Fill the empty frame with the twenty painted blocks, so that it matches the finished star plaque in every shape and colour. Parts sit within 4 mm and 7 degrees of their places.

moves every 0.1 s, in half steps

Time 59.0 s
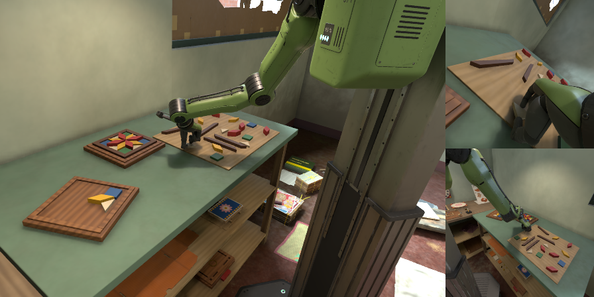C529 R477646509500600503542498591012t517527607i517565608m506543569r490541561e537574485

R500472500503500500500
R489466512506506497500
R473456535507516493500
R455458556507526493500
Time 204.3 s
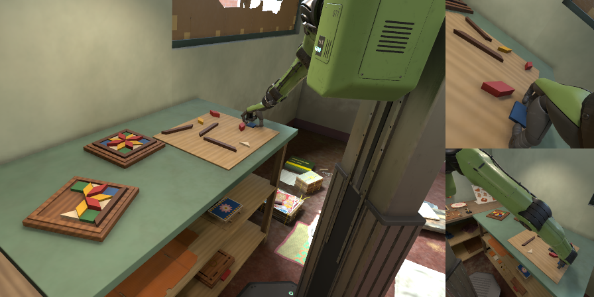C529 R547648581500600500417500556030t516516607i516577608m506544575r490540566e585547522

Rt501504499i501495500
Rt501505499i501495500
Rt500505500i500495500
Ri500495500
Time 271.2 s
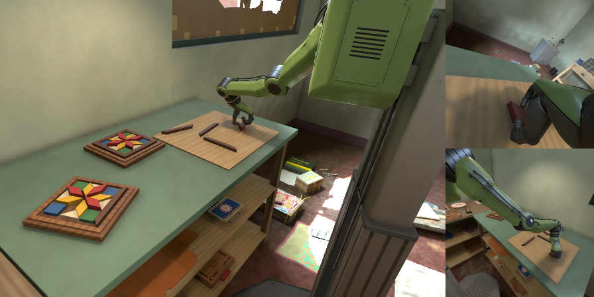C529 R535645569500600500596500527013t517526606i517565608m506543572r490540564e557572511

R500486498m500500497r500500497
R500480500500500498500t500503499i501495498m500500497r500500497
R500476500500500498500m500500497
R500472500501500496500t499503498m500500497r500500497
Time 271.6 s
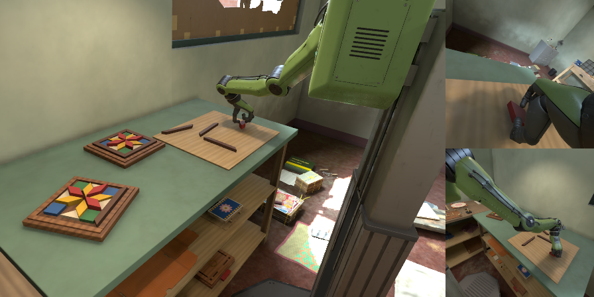C529 R535642569501600500596498527012t518527607i518565608m506543569r490540561e559572511

R492464500500492498500
R479454502500480500500m500500497r500501498
R465454499497466504500
R454462497494452507500
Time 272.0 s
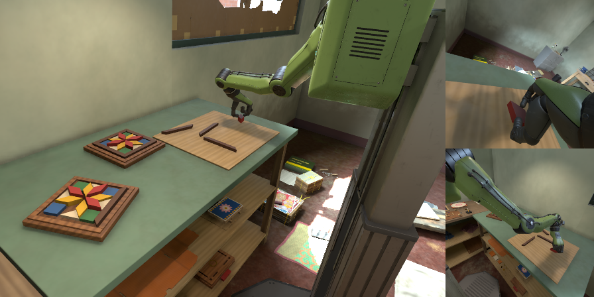C529 R532634570502600501593498536012t517527607i518565608m506543566r490541558e563573512

R444474493494442509500m500501499r500501499
R437482489494434509500
R431490486494430509500
R428498483496430507500
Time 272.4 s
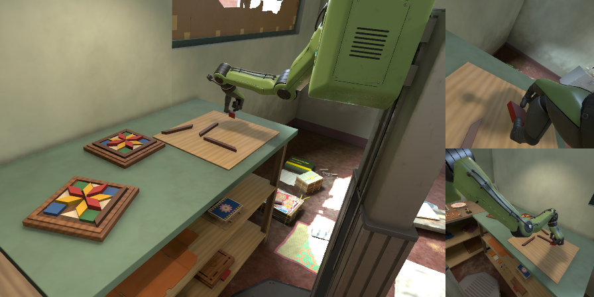C529 R518628567497600496566506575013t517527607i518565608m506544564r490542557e566575510

R426504481498430508500
R425506479501428506500
R425510477503428505500
R428512475505430503500
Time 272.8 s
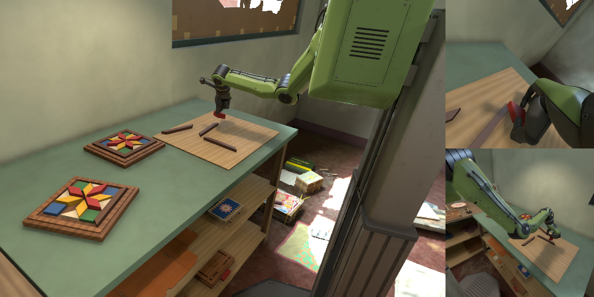C529 R505629564496600493527508596013t517527607i518565608m506544564r490542557e567578507

R431512476507434504500
R438512475510438502500
R448512477512446502500
R459510481510456502500
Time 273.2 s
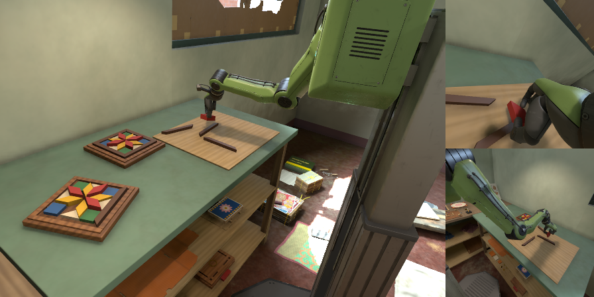C529 R491632559497600498477501597013t517527607i518565608m506544564r490542557e566581503

R472508486508470502500
R487504493504486501500
hold
hold
R500500500
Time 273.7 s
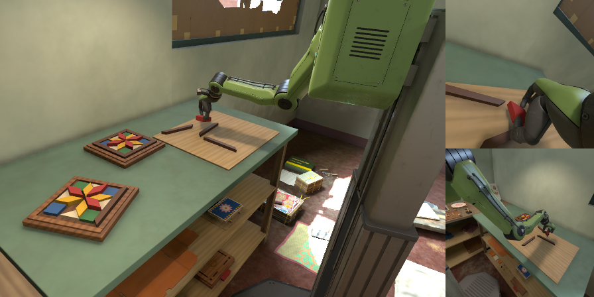C529 R487633557496600501464498593013t517527607i518565608m506544564r490542557e566582502

B500500504
B500500513
B500500524
R498500498 B500500534
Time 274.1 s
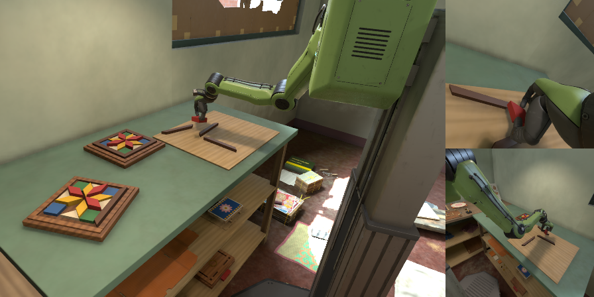C529 R481633553496600501460498592013t517527607i518565608m506544564r490542557e563582501

R497500497 B500500543
B500500552
R498498499 B500500560
B500500567
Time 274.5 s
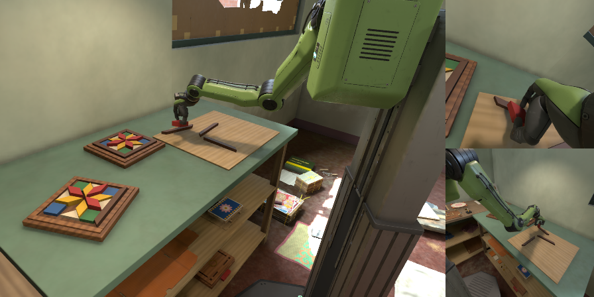C529 R460633535496600500447498584013t517527607i518565608m506544564r490542557e550582497

B500500572
B500500577
R499500497 B500500581
R499500497500498500500 B500500584
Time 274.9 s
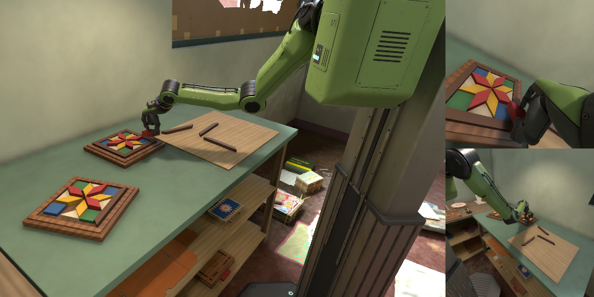C529 R435633504496600499429498570013t517527607i518565608m506544564r490542557e532582487

B500500586
B500500587
B500500587
B500500584
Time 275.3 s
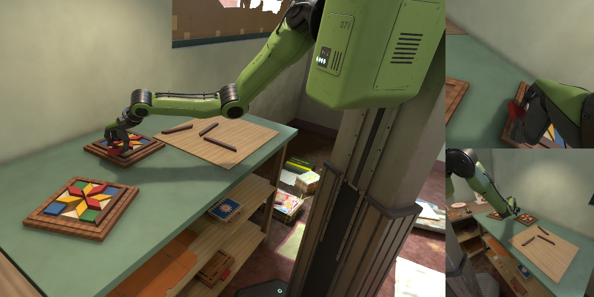C529 R417633464496600498414498550013t517527607i518565608m506544564r490542557e515582471

B500500581
B500500576
B500500571
B500500565
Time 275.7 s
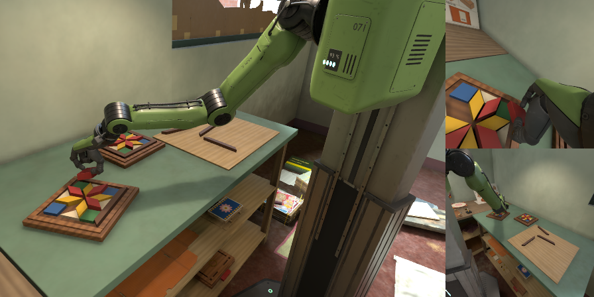C529 R409633427497600498405498531013t517527607i518565608m506544564r490542557e503582454

B500500558
R501498502 B500500549
B500500540
R501500502 B500500530
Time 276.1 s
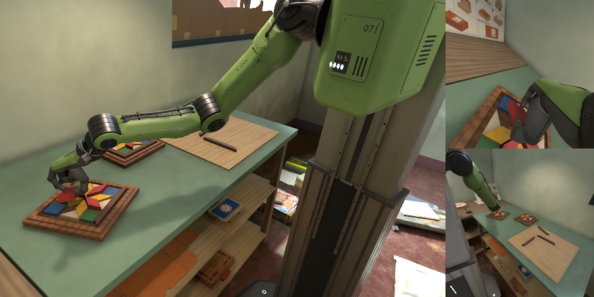C529 R408633403497600498402498518013t517527607i518565608m506544564r490542557e497582441

B500500521
R501500502 B500500511
R501500502500502500500
hold
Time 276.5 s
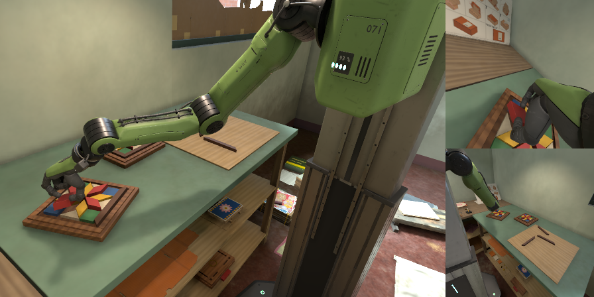C529 R408633398497600497401498516013t517527607i518565608m506544564r490542557e496582438

hold
hold
R500500500
R501500510
R500502519503502501500
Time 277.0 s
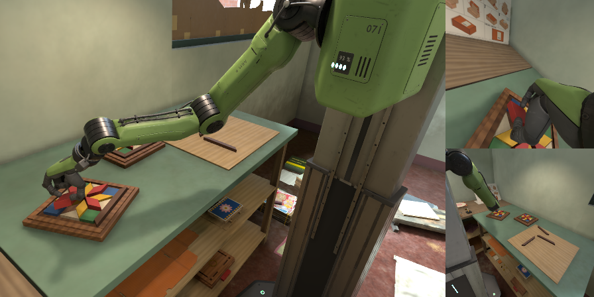C529 R408633399497600498401497516013t517527607i518565608m506544564r490542557e496582438

R500502519
R498504513502502499500
R500508506
R501514502
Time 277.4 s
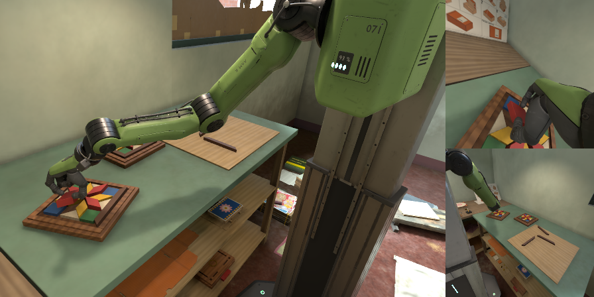C529 R408635402497600499402497517013t517527607i518565608m506544564r490542557e496582440

R500520500497500499500
R501524502
R500522500
R500518500
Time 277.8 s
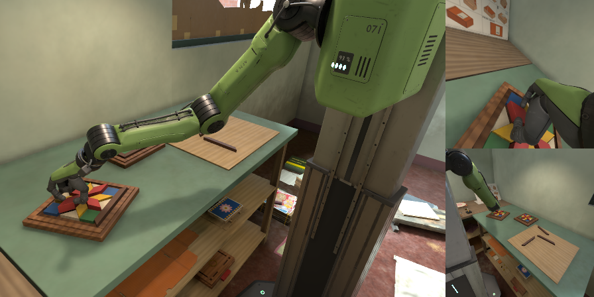C529 R408639402498600498402498517013t517527607i518565608m506544564r490542557e496582439

R499512498
R500510500500500500500
hold
R500502500
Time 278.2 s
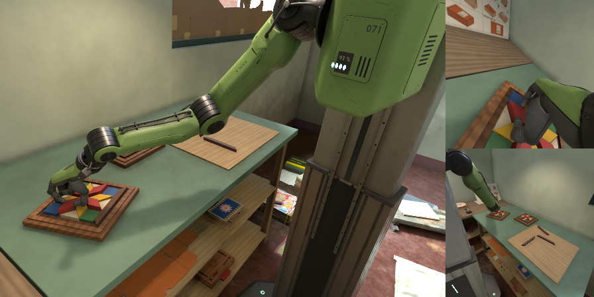C529 R408641402498600497401499517013t517527607i518565608m506544564r490542557e496582438

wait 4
R501500497500500500500
hold
hold
R500500500
hold
Rt499502499
Rt500501500i500498500
Rt500499500i500501500
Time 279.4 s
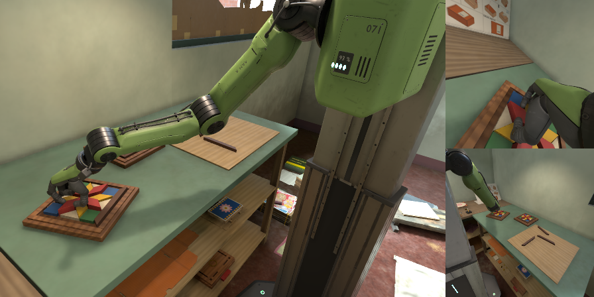C529 R408641402498600497401499517013t517527607i518565608m506544564r490542557e496582438

Rt500498500i500503500
Rt500496501i500504500
Rt500497500i500505500m500499504r500499503
Rt500499499m500500506r500499505
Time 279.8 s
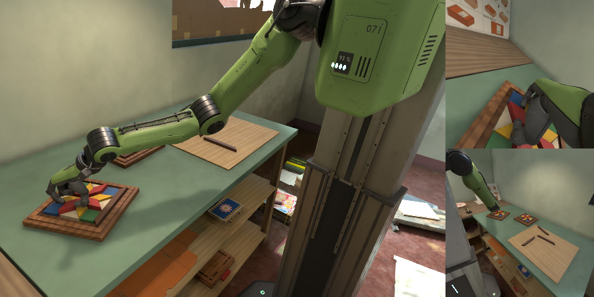C529 R408641402498600497401499517017t517524608i518568608m506544564r490542557e496582438

Rm500500506r500499505
Ri499500499m500500506r500499505
R500496500r500499504
R500490500
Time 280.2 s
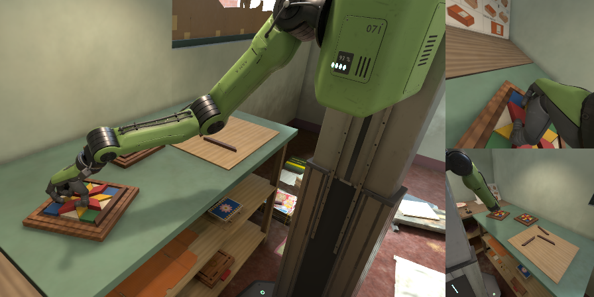C529 R408641402498600497401499517018t517524606i517570608m506544573r490540564e496582438

R500480500m500500501r500500502
R502474499503500501500
R502470499503502501500
R500468500
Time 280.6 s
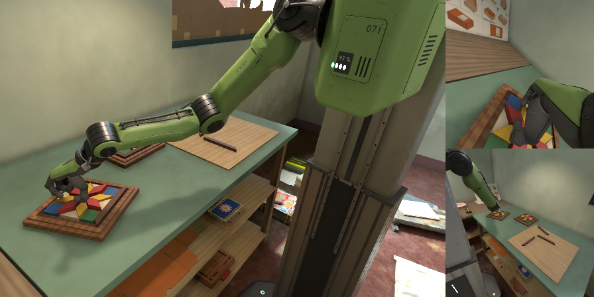C529 R408636402498600498402498518018t517524606i517570607m506543574r490540566e496582439

R499478498
hold
hold
R500498500
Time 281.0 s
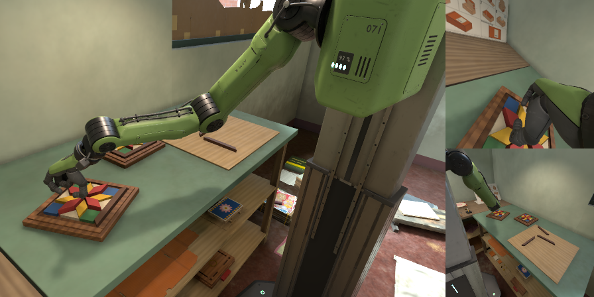C529 R408633402497600499402497518018t517524606i517570607m506543574r490540566e496582440

hold
Rt500498504i499503506
Rt501489513i498514515
Rt502476517i498527516
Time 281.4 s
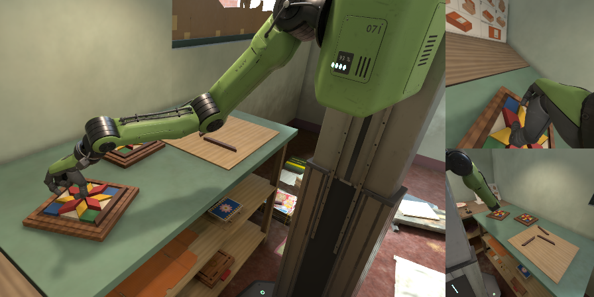C529 R408633402497600499402497518029t518517616i515580619m506543574r490540566e496582440

Rt498469512i500530509
Rt498476504
Rt497488499i501508499
Rt499495499
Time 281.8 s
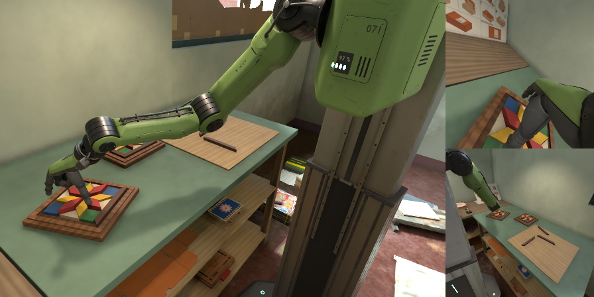C529 R408633402497600499402497518070t516489624i515606624m506543574r490540566e496582440

hold
hold
R500500500 B500500496
B500500487
B500500476
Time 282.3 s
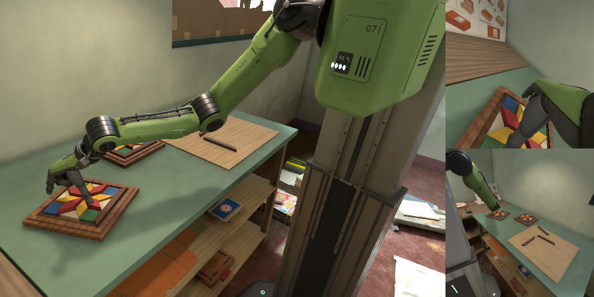C529 R408633404497600499402497519072t516487623i515606624m506543574r490540566e496582441

R501500502 B500500465
B500500456
R501500502500502500500 B500500447
R501500502 B500500440
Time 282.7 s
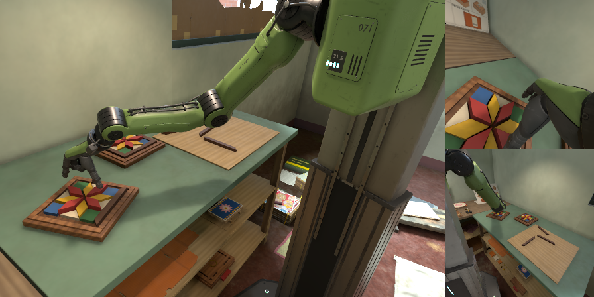C529 R408633421497600499404497529072t516487623i515606624m506543574r490540566e501582451

B500500433
R501500502 B500500427
B500500421
B500500418
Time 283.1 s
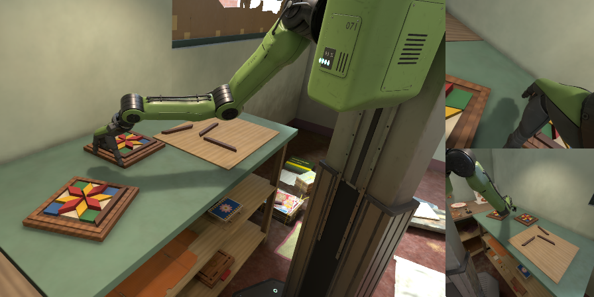C529 R416633461497600500414498550072t516487623i515606624m506543574r490540566e511581468

B500500416
B500500414
B500500413
R501498501 B500500414
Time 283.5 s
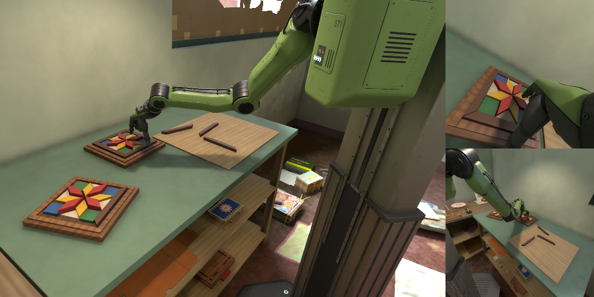C529 R434634501497600500428498570072t516487623i515606624m506543574r490540566e528582484

B500500417
B500500420
B500500425
B500500431
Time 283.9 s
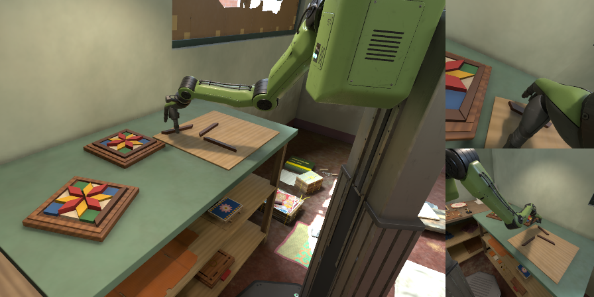C529 R455633530497600501444497583072t515487623i515606624m506543574r490540566e546581496

B500500437
R499500497 B500500445
B500500454
B500500464
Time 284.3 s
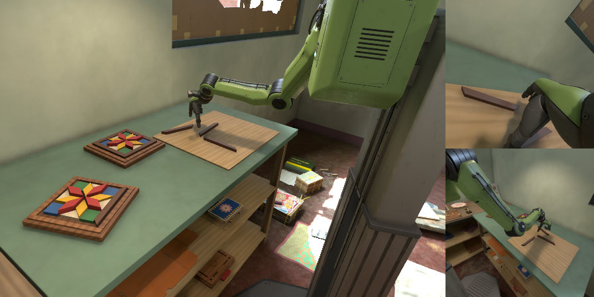C529 R480634552497600501460498592072t515487623i515606624m506543574r490540566e561582501

R498498499 B500500473
B500500482
R496498499500498500500
hold
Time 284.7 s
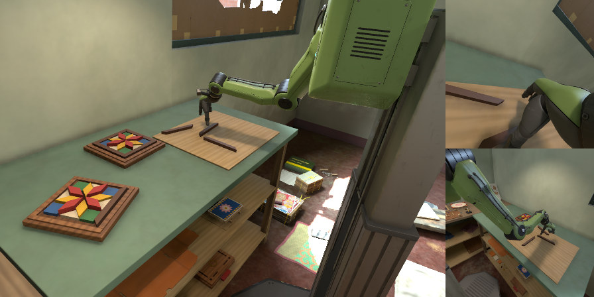C529 R488633558497600502465498594072t515487623i515606624m506543574r490540566e566582502

hold
hold
R502500500
hold
hold
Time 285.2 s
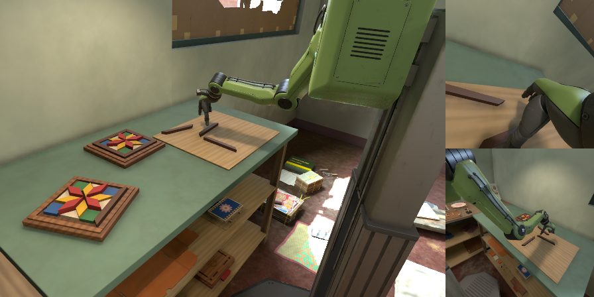C529 R488633557497600502465497593072t515487623i515606624m506543574r490540566e566582502

hold
R469498491500490498500t500510502i500492502
R436498484498478498500t500514502i500489502
R405498475498468498500t500514501i500488501
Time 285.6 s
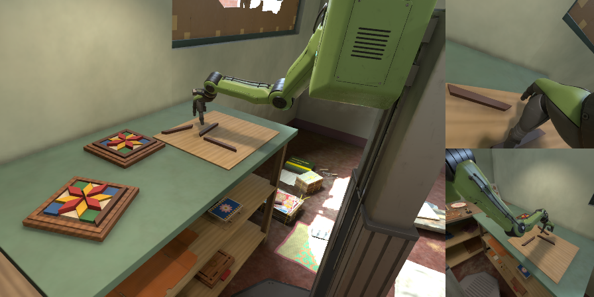C529 R480633555498600501456498590058t515497625i515596626m506543574r490540566e561581501

R394500468499466496500i500489500
R401500468501466496500i500490500
R422500474500472498500t499503498i499489500
R454502484502484500500t499509500i499489500
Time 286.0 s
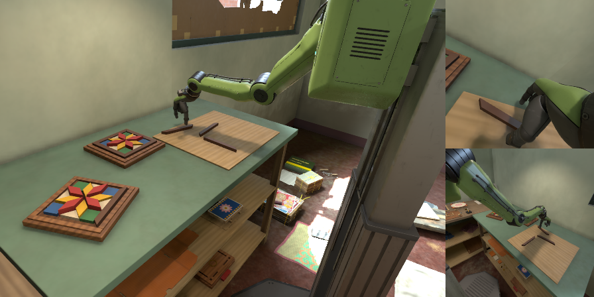C529 R463633550501600501439500579045t515504624i515584626m506543574r490540566e543576497

R483500494500494500500t500511500i500489500
Rt500511500i500488500
Rt500509500i500494500
Rt500509500i500494500
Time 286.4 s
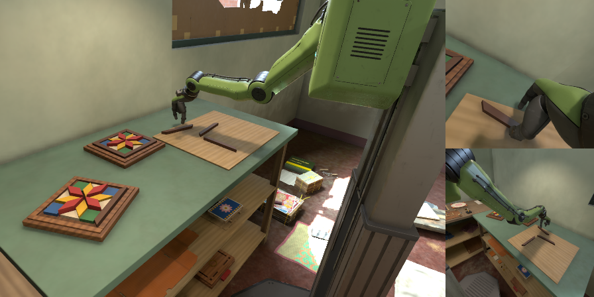C529 R461633549501600501436500577024t515518625i515571626m506543574r490540566e541575496

Rt500506500i500498500
Rt501502499i501492498m500500499r500500499
R500506500t500502500i500498500m500500501r499500500
R500516498500498500500t500502500i500497500m500500501r499500500
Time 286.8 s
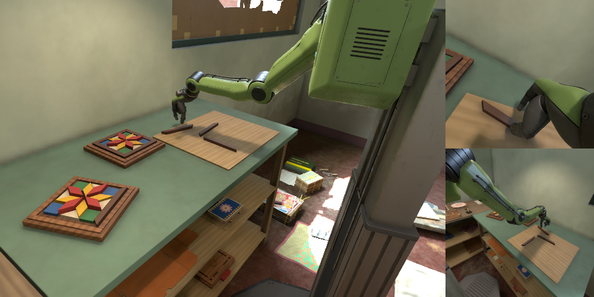C529 R461634549501600501436500577017t515523624i515566625m506543574r490540566e541575496

R498526498t500507499i500495499m500500498r500500498
R500532500500498500500t500501500i500500499m499500500r501500500
R500532500500498502500t500501500i500503500m500500501
R500530500
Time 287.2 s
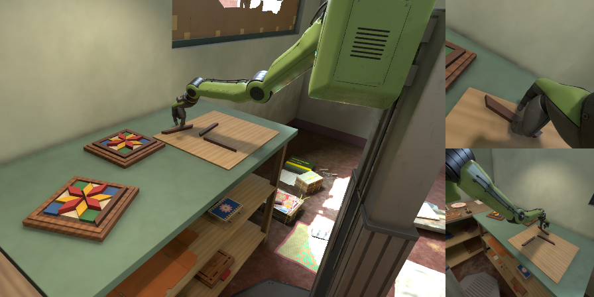C529 R461641549500600501435500576014t515525624i516566625m506543574r490540566e540575496

R500524500
R500516500
R500510498498500500500
R498506500
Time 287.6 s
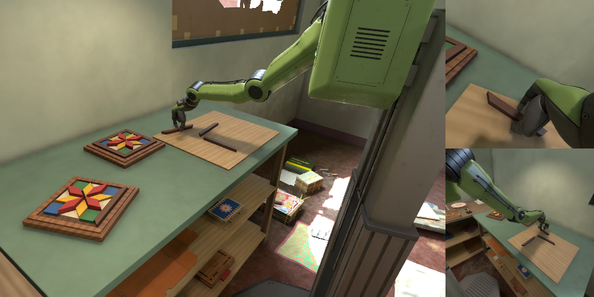C529 R461644549500600500435500576015t515526624i516567625m507543575r490540566e538574496

hold
R500500500
hold
hold
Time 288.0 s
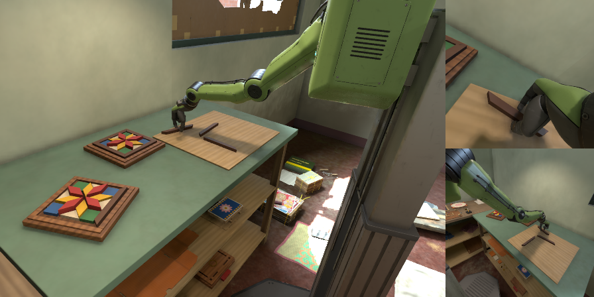C529 R461644549500600500435500576015t515526624i516567625m507543575r490540566e538573496

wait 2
Rt500504500i500497500
Rt500505500i500496500
hold
Rt500504500i500496500
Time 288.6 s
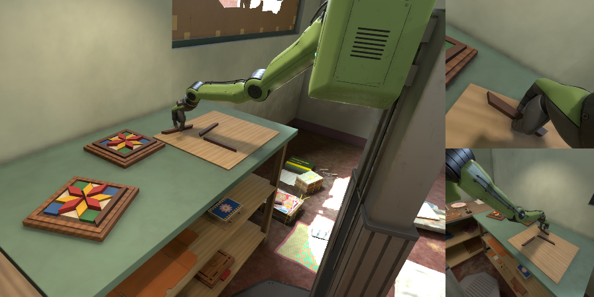C529 R461644549500600500435500576009t515530624i516564625m507543575r490540566e538573496

Rt500504500i500496500
Ri500496500
Rt500499500i500499500
Rt500504499i500496499m500500499
Rt500508497i501492497m500500497r500500497
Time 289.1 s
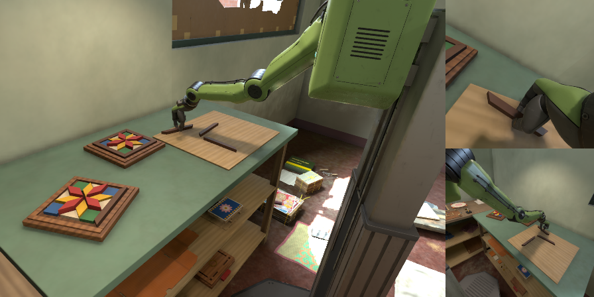C529 R461644549500600500435500576006t515531624i515562626m507543575r490540566e538573496

hold
Rt500509498i501492498m500500497
R500494500t501509498m500500497r500500497
R500490500502500500500t501508498m500500497
